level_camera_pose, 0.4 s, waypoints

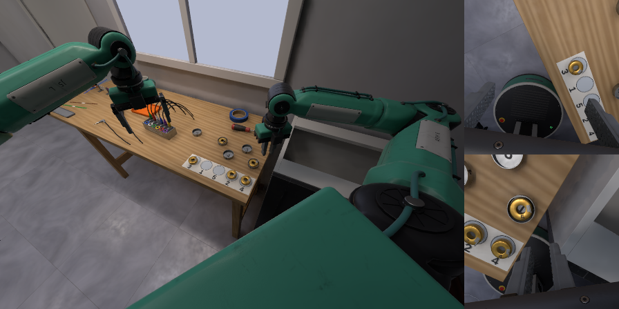R 133 432 400, 0 100 0, 97 0 25, 20. L -268 313 412, 0 100 0, 88 0 48, 110. Camera 555, 0 75 66, 100 0 0
R533608350500600500597500525020 L433578353500600500588500548110

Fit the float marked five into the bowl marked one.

R536603346500600500597500525020
